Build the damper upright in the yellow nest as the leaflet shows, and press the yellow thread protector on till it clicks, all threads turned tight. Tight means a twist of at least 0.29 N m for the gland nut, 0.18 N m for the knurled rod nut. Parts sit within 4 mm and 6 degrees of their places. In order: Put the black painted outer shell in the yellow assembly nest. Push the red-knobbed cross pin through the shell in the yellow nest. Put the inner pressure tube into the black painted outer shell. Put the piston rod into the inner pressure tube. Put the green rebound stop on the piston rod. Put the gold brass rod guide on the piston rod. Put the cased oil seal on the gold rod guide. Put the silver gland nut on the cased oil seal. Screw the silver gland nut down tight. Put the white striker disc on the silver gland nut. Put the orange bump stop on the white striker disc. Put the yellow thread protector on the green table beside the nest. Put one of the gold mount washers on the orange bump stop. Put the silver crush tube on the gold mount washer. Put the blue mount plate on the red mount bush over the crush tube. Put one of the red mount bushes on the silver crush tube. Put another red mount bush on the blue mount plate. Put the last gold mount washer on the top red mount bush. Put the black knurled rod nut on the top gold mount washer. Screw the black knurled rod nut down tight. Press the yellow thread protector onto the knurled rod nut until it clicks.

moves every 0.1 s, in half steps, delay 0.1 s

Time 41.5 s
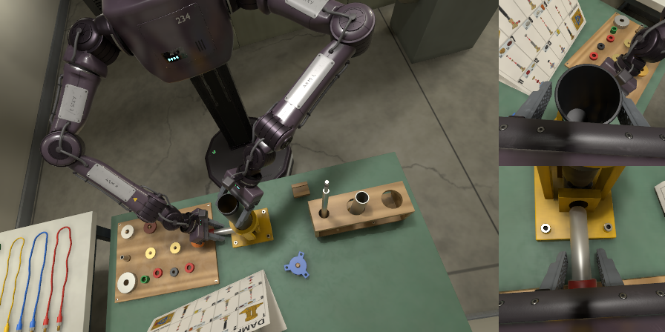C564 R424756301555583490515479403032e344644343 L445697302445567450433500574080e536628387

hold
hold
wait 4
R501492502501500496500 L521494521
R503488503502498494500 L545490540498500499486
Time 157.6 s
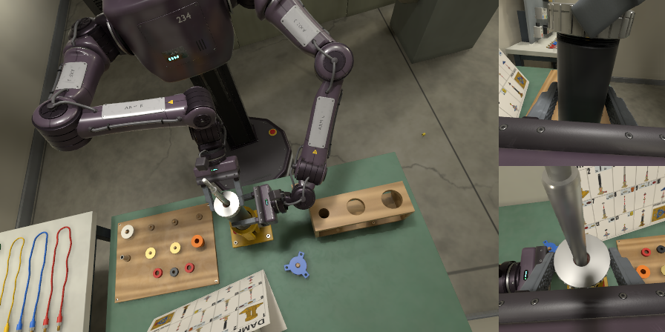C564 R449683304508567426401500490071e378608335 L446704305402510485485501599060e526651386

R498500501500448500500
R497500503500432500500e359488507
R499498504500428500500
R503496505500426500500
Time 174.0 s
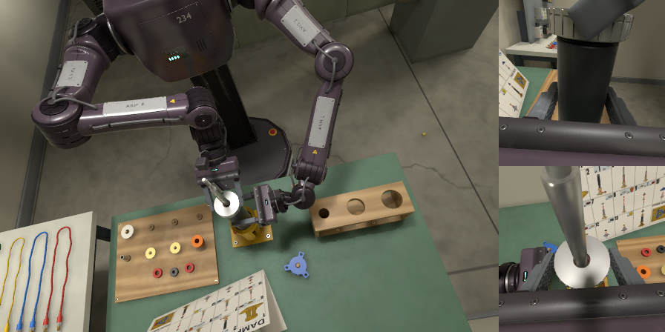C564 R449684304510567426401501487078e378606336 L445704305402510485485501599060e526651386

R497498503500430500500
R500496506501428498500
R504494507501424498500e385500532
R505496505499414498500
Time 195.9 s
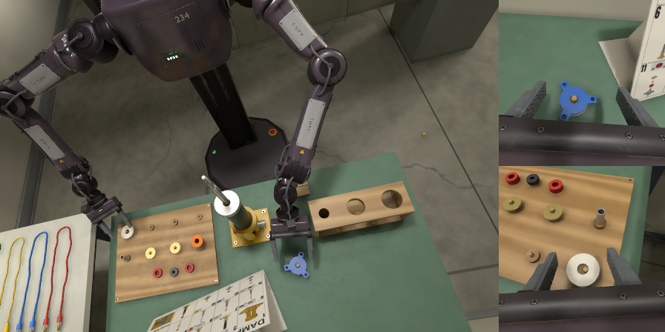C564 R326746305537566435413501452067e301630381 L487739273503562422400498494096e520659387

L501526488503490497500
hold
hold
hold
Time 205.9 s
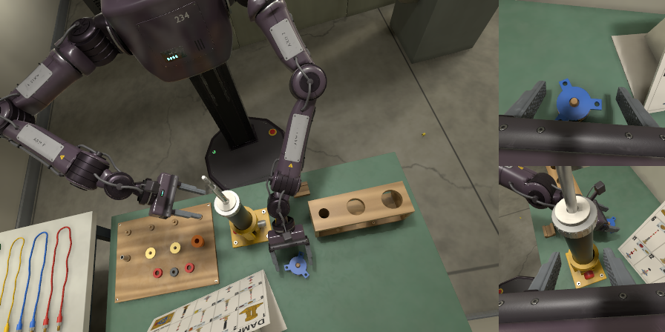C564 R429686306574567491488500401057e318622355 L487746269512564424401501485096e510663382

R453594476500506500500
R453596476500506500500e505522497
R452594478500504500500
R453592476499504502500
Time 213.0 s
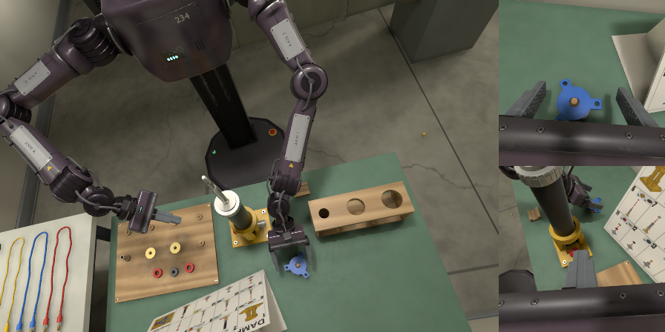C564 R410693299573567487482501402000e310623364 L487746269512564424401501485096e512662383

R489552576506518516540 L509404521
R487556582505520518540 L509400521
R487560584505520518540 L509402519
R487560582506520516540 L508422515
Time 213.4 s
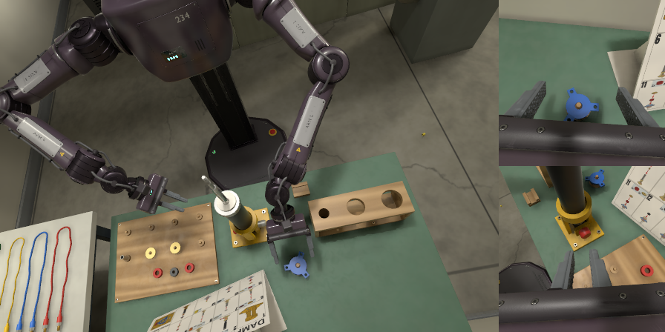C564 R408704313564575482471502404020e307625369 L489728273512564424401501485096e525655388

R487558582506520516528 L505446510
R485558581507518519500 L502472507
R486554577506518516500
R491542562504514514500
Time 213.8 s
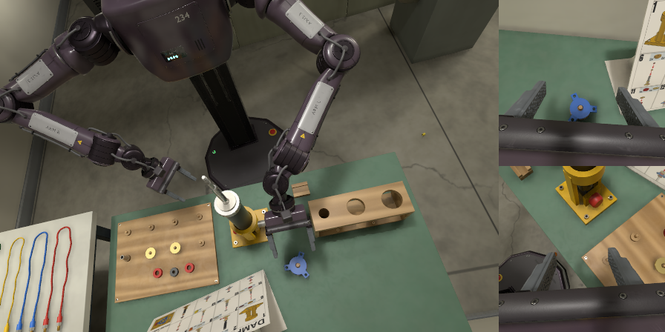C564 R404719333548585477455501411070e306628371 L490713276512564424401501485096e530651390

R493528546504510509500e510508486
R497514524
hold
hold
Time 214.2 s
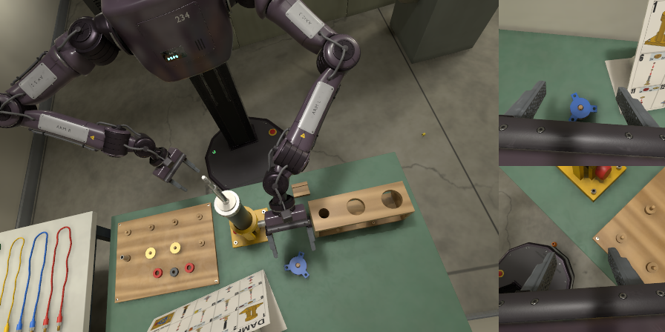C564 R403725343540588475448500415070e307630370 L490713276512564424401501485096e530651390

hold
B498502500
B491509500
B480518500
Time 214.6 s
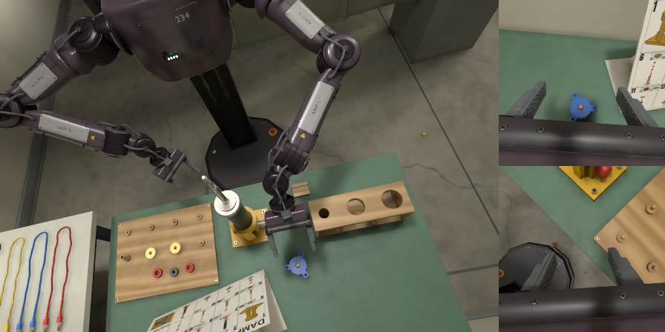C564 R403726343541588476448501415070e307630370 L490713276512564424401501485096e530651390

L506494508 B470527500
R505494512 B463534501
R502496507499500502500 B458538501
B456540500
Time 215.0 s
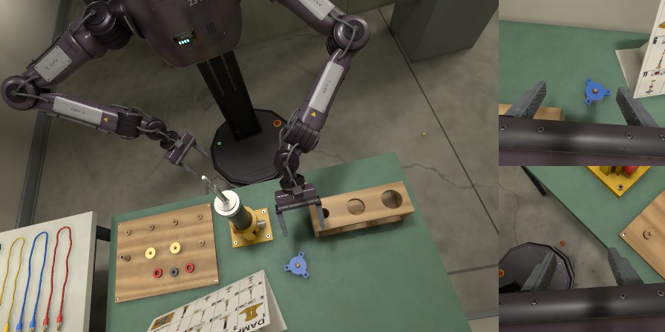C564 R412725361540588476448500415070e315630384 L500712294512564424401501485096e538651405

B457540500
B460537500
R500500500 B464533500
B471526500
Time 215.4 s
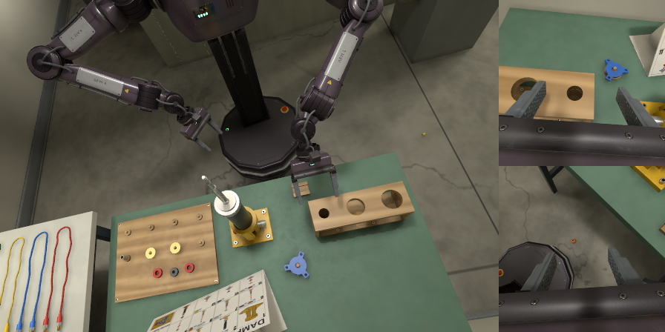C564 R424725383540588476448500415070e327630406 L512713316512564424401501485096e550651427

B481518500
B491509500
B498505500
B500509500
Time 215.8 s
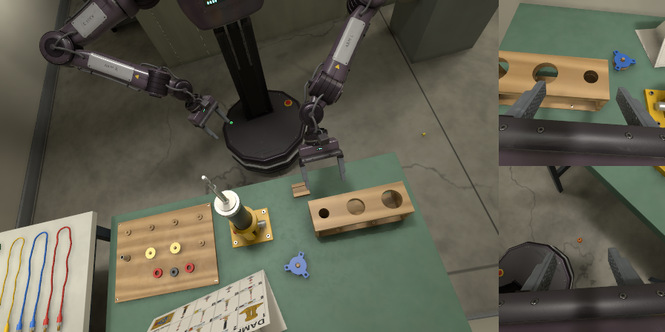C564 R430725392540588476448500415070e333630417 L517713325512564424401501485096e556651438

B499519500
B497529500
B496538501
B496545501
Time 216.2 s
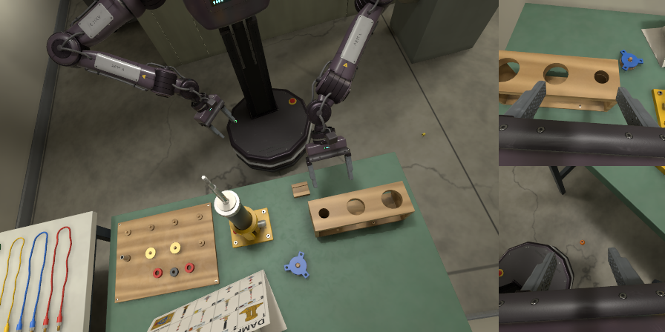C564 R438726394540588476448500415070e340630420 L525713327513564424401501485096e563651441

B496551500
B495557500
B495561500
B495564500
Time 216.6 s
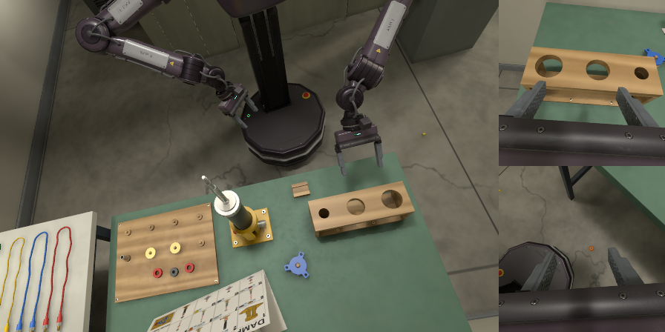C564 R460726402540588476448500415070e361630427 L548713335513564424401501485096e584651448

B495565500
B494566501
L499498502 B494565501
B495563500
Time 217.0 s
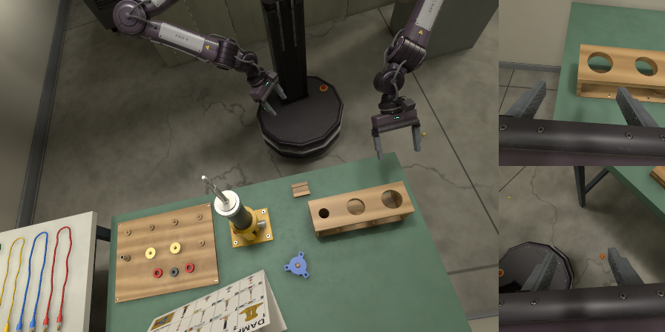C564 R488725411540588476448500414070e389630436 L576713345513564424401501484096e612651458

B496559500
B496554500
B496548500
B496541500
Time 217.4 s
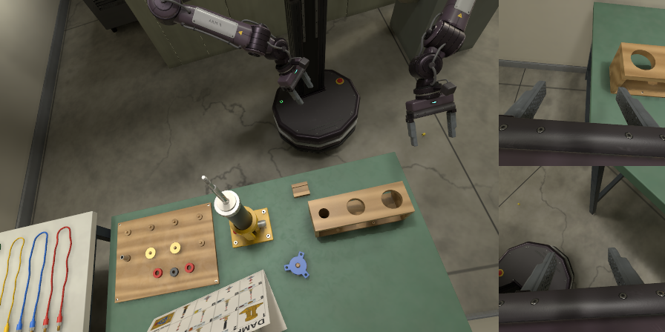C564 R513725420540588476448500415070e414630445 L601713353512564424401501485096e637651466

B497533500
B498525500
B499516500
B499507500
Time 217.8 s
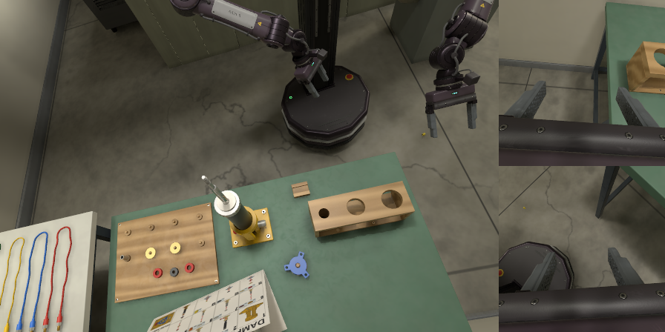C564 R526725424540588476448500414070e428630450 L613713358512564424401501485096e651651471

hold
hold
hold
hold
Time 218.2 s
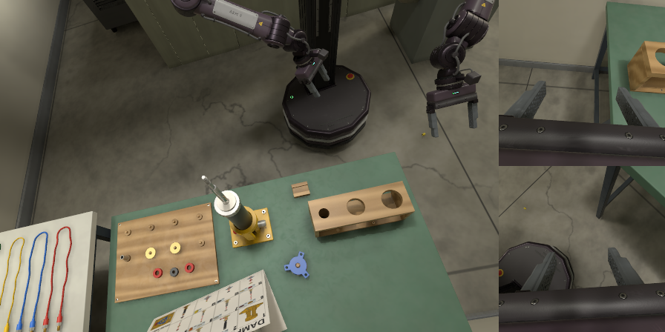C564 R525726424540588476448500415070e430630451 L613713358512564424401501485096e653651472

hold
hold
hold
hold
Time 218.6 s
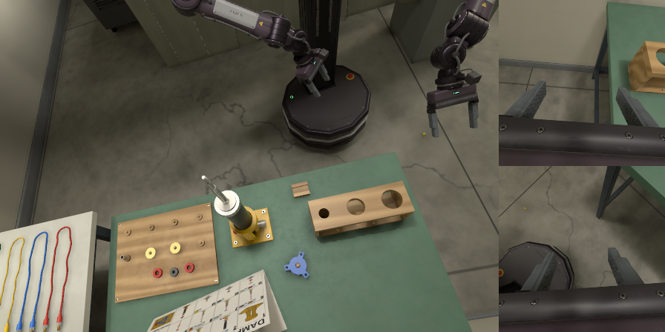C564 R526725424540588476448500414070e430630451 L614713358512564424401501484096e653651472

R481504478495506496488 L517504521503492503460
R463508454491514493500 L538510542507482506460
R446512435488518492500 L556514560508474509460
R436514419484522489500 L565518571510470509500
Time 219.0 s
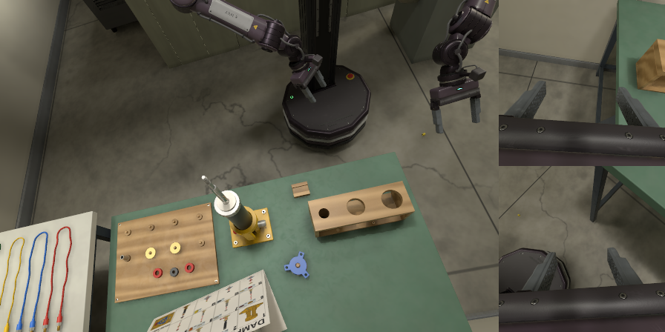C564 R522727419541587471444499417068e428629454 L618714362516566427402499478096e655651475

R427516415482526489500 L568522576512468510460
R421518419482526489500 L568522576513466512460
R415520428482526489500 L570522576513466512469
R416518437480526488500 L570522576511466512500
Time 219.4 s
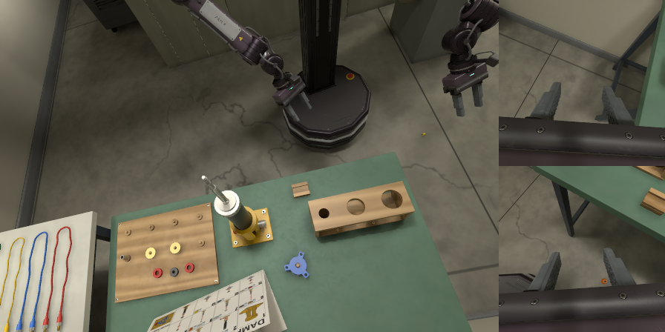C564 R506730401541579454430495429058e424628460 L632718378527574438411494455056e660654485

R424514451480528488500 L569522578511466512500
R435510465480528488500 L569520578514466510500
R441508473479530486500 L567520577514468510500
R440508477479530486500 L567522577513468512500
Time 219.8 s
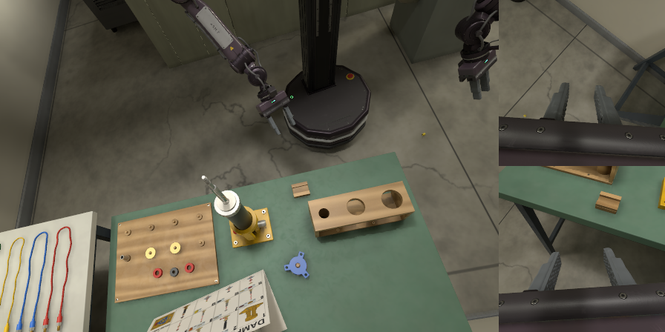C564 R487734389535566433415493448058e424629462 L649724396535582455428492431034e664655494

R438510478479530488500 L565522577513466512500
R435508479479530488500e515526477 L565520577512466510500
R435510486479530486500 L563520578512466510500
R437508488480528488500 L560520580513466512500
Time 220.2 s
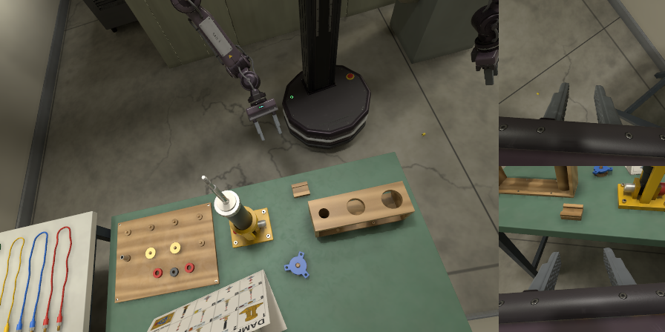C564 R473736384524551417405496470058e426634459 L663728413537588471448494415034e667654502

R448508493484522491500 L557520583513466512500
R462502493488516492500 L553520584511468512500
R482502499 L541516574508470517500
R495500503498504499500 L530514561504472522500
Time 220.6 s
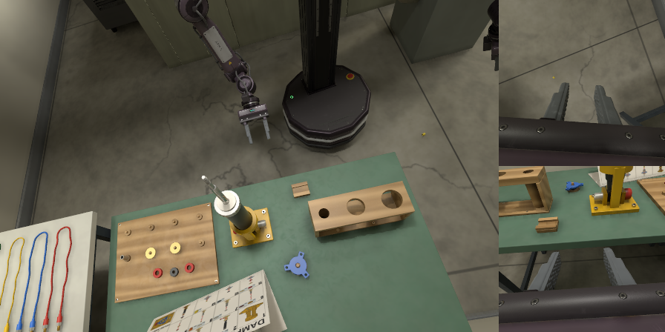C564 R463738382514541410401500484058e429640457 L675733431533594488471498404034e670651509

L523512552501476525500
L518510547497478526500
L516508544496478528500
L514508546496478530500
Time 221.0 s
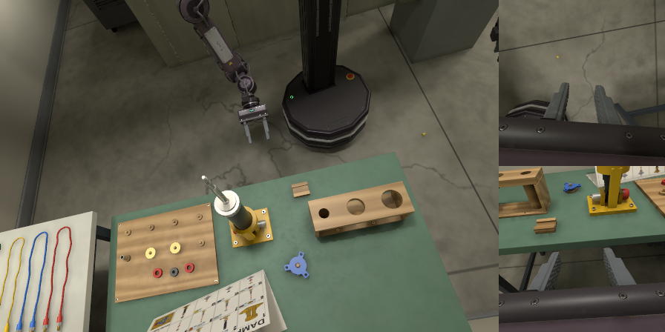C564 R463738382513540409401500485058e429641457 L680736442516598493491494401034e672646517

L512508545496476530500
L512508545496476528500
L512508545496478528500
L512508547496478528500
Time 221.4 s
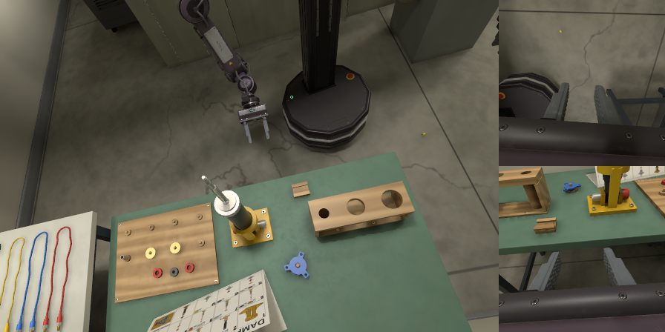C564 R463738382513540409401500485058e429641457 L684738451496599491510491401034e674641524

L510506546496476528500
L510506546496476528500
L510506546496478528500
L508504546496478528500
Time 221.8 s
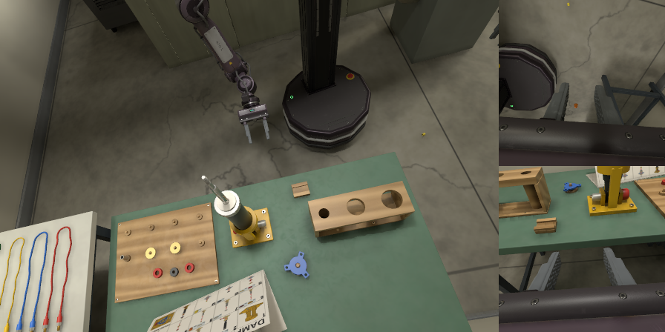C564 R463738382513540409401500485058e429641457 L686740461476596486529493405034e675635529

L508504546496478528500
L508506544496478528500
L507504533496482522500
L504502524498488514500
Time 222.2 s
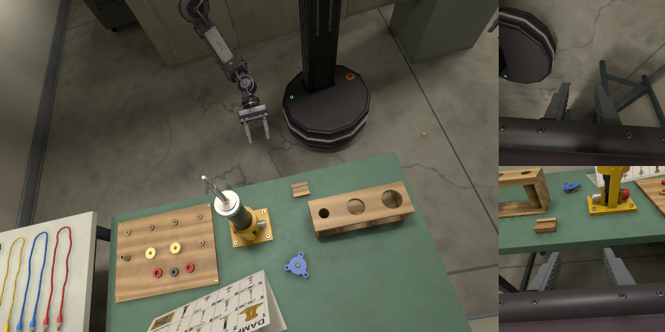C564 R463738382513540409401500485058e429641457 L688741470460589478546498411034e675634531

L500500515498494508500
L498498506
hold
hold
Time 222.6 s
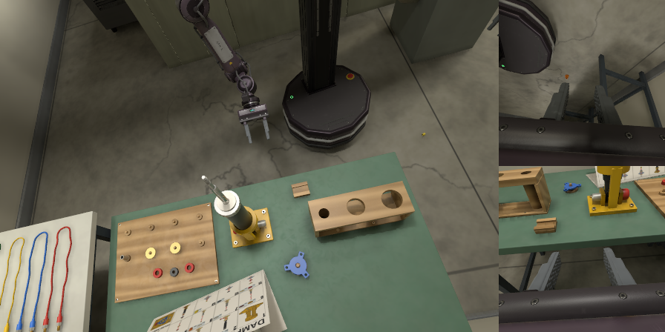C564 R463738382513540409401500485058e429641457 L689741472456586475549500413034e675634531

hold
hold
R498500501
R496502501 L496498501
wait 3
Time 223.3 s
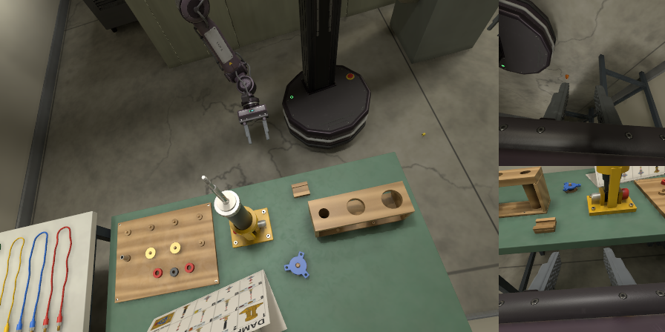C564 R463738382513540409401500485058e429641457 L689741472457587475549500413034e675634532

R499500502 L499500502
R499506502e501506498 L499506502e501506496
R498514501e501514498 L498512501e501512496
R500520500e500520500 L498518501e501522498
R499526502e500528500 L498526501e501530498
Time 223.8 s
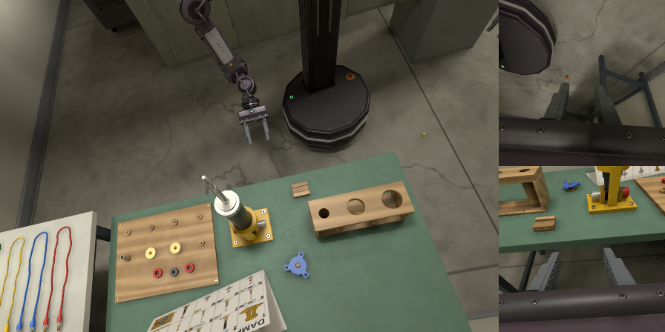C564 R463740382513540409401500485058e429642457 L689743472457587475549500413034e675635531

R499534502e500534500 L498534501e501538498
R499540502e501540498 L499538502e499544498
R499546502e504544495 L499544502e499550496
R499546502e503546497 L498546501e499550496
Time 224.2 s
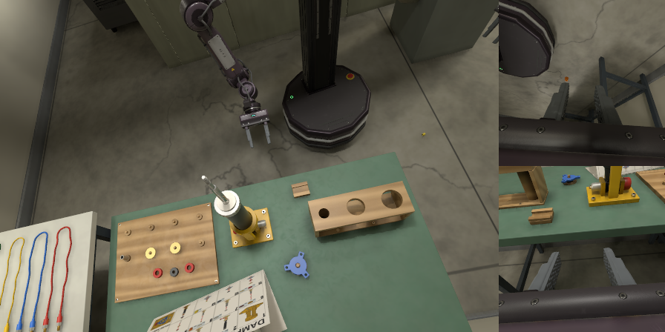C564 R463748382513540409401500485058e429650456 L689751472457587475549500413034e675643531

R498544499e502544499 L498544501e499546498
R498540501e501540498 L499538502e501542498
R499536502e498538499 L499536502e500540500
R498540501e500540500 L499540502e500544500
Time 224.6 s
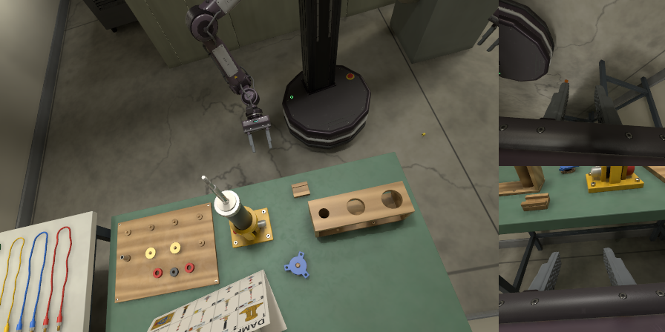C564 R463757382513540410401500485058e430660456 L689760472456586475549500413034e674653531

R498542501e500542500 L499542502e499546498
R499540502e500540500 L498538501e501542498
R499540502e500540500 L498536501e500540500
R498538501e500538500 L499536502e500540500
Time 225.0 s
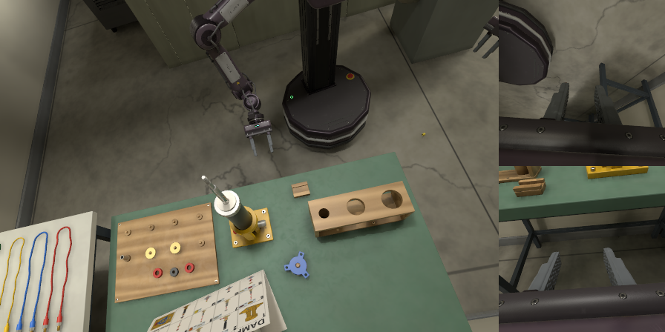C564 R463767382513540409401500485058e430669456 L689770472456586475549500413034e674662531

R499536502e500538500 L499536502e501540498
R500536500e500538500 L499536502e501540498
R499538502e500538500 L498536501e500540500
R499538502e500538500 L498536501e500540500
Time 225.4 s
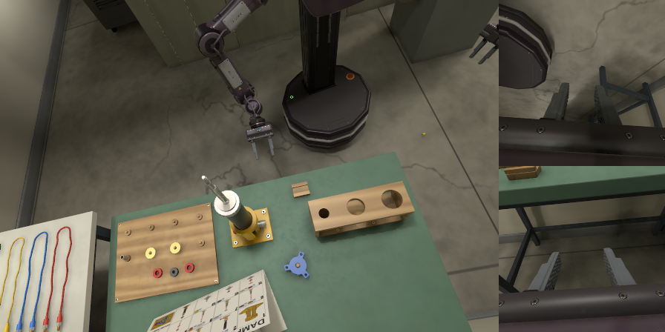C564 R463774382513540409401500485058e430678456 L689777472457587475549500413034e674671531

R498536499e500538500 L499536502e501540498
R498536499e501538498 L499536502e501540498
R499538502e501538498 L498536501e501540498
R499538502e501538498 L498536501e501540498
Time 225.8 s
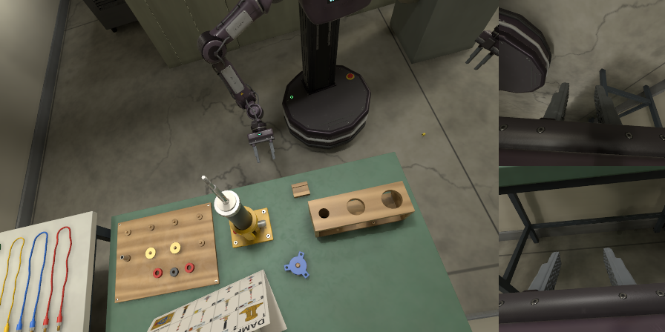C564 R463783382513540409401500485058e430686456 L689786472457587475549500413034e674679531

R499538502e500538500 L498536501e501540498
R500536500e500538500 L499536502e501540498
R499536502e500536500 L499536502e501540498
R498534501e501536498 L498536499e501538498
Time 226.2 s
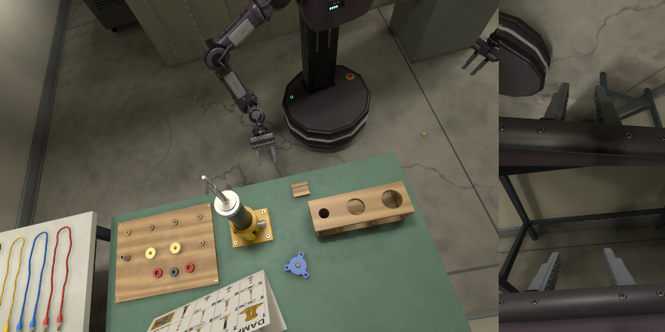C564 R463792382513540410401500485058e430695456 L689795472456587475549500413034e674688531

R498536501e498536499 L498534501e500538500
R500538500e500540500 L499536502e500540500
R499540502e500540500 L499538502e501542498
R499540502e500540500 L498538499e501542498
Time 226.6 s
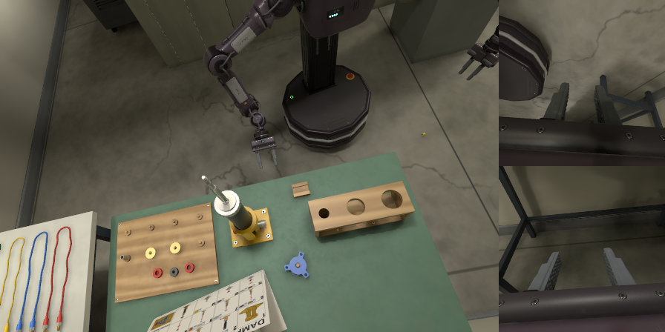C564 R463801382513540409401500485058e430703456 L689804473457587475549500413034e674696531

R499538502e500538500 L498536499e501542498
R500536500e500536500 L499536502e501540498
R500534500e500536500 L499534502e500538500
R500536500e500536500 L499534502e500538500
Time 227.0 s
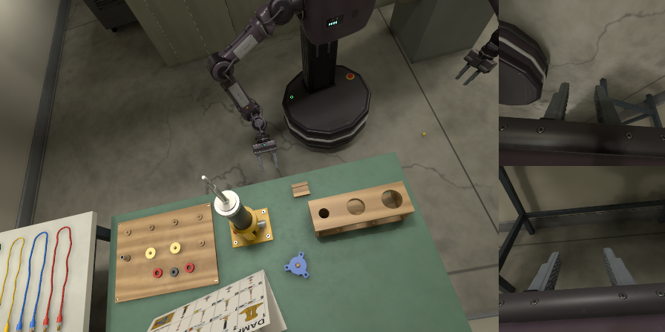C564 R463809382513540409401500485058e430711456 L689812472457587475549500413034e674705531

R498536501e500536500 L499534502e501538498
R498536501e501536498 L498536501e501538498
R500536500e501536498 L498536501e501540498
R500534500e500536500 L499534502e501538498
